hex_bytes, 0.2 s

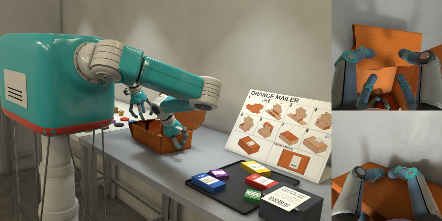R 78 420 1232, 40 87 30, -91 37 18, 14, tips 0 -14 121, 12 0 120, 0 14 120, -12 0 120. L -96 331 1399, 26 93 26, -2 -27 96, 56, tips 0 35 123, 35 0 123, 0 -35 123, -34 0 123. Base. Camera 448, 1 21 98, 100 -4 0

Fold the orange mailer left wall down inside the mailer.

7F47F17DA800800800FF58007F080280C80080E8008008008008008008008008008008008008F0800800800800800800800800800800800800800800800
